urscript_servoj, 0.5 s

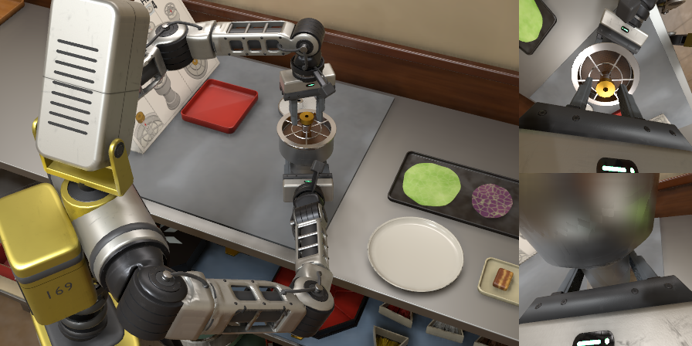R joints 58 10 -87 67 -138 -5 19, 552 158 82, 47 87 -17, 88 -47 0, 74. L joints 98 25 -87 67 -86 98 -64, 551 156 229, 0 0 -100, -96 27 0, 46. Torso joints 423. Base. Camera -73 -859 1250, 31 63 -71, 88 -47 -3
servoj([1.0092, 0.1698, -1.5202, 1.1687, -2.4060, -0.0817, 0.3311]) # right
rq_move(83) # right
servoj([1.7067, 0.4429, -1.5261, 1.1641, -1.4986, 1.7107, -1.1186]) # left
rq_move(148) # left
set_torso([0.423])
set_base([0.000, 0.000, 0.0000])

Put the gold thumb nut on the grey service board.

servoj([1.0082, 0.1675, -1.5216, 1.1637, -2.4062, -0.0848, 0.3312]) # right
rq_move(106) # right
servoj([1.7010, 0.4399, -1.5211, 1.1584, -1.5038, 1.7150, -2.1703]) # left
set_torso([0.425])
set_base([0.000, 0.000, -0.0004])
